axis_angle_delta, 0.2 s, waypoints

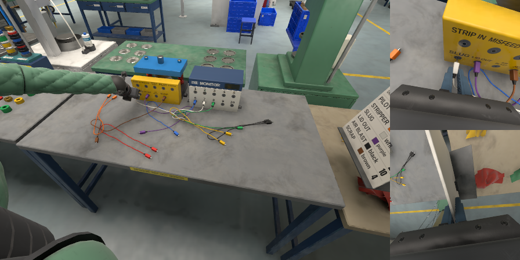R 775 -477 380, -3 20 -98, 13 -97 -20, 4. L 864 646 55, 64 9 -76, 13 -99 0, 12. Base. Head 19 45. Camera 141 27 670, 67 24 -71, 33 -94 0

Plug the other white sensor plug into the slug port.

right position: 0.0 0.0 0.2; rotation: -0.28 0.94 0.20 0.2; gripper: 0.0
left position: 1.0 0.1 0.0; rotation: -0.27 -0.02 -0.96 0.2; gripper: 0.6
base: 0.0 0.0 0.0
